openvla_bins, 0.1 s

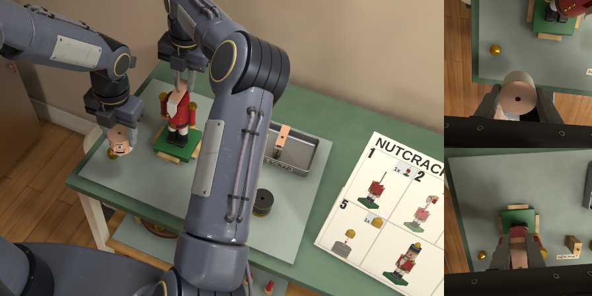R -89 -151 1000, -8 62 78, 93 32 -16, 21. L -224 -26 926, -8 61 79, 93 32 -16, 51. Base. Camera 898, 8 -61 -79

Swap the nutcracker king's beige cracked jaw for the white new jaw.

128 130 130 128 128 128 0 128 128 128 128 128 128 96 128 128 128
